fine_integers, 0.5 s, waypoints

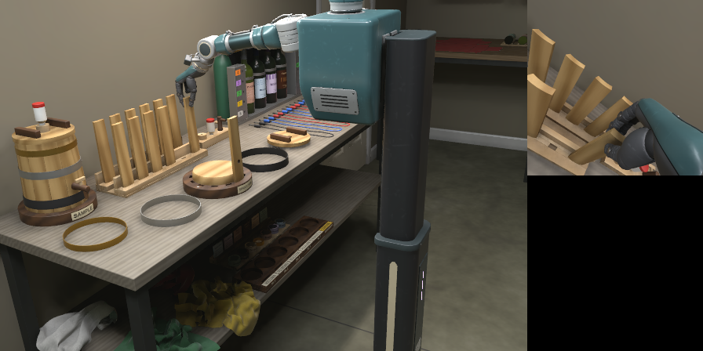R 776 -343 205, 1 1 -100, 100 -2 1, 7, tips 15 35 125, 24 56 126, 6 56 125, -10 41 58, -22 41 53. Base. Camera -405 1152 676, 47 -80 -37, -87 -49 -4
77648,-34267,20528,22434,21957,163,659,1498,3461,12462,2370,5619,12598,598,5622,12545,-980,4126,5793,-2156,4073,5289,0,0,0

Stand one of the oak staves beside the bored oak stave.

76289,-33545,26066,22302,22119,103,0,1692,5124,11919,2187,4711,12278,557,4931,12239,-1026,4252,5586,-2156,4164,5102,2,-2,-1
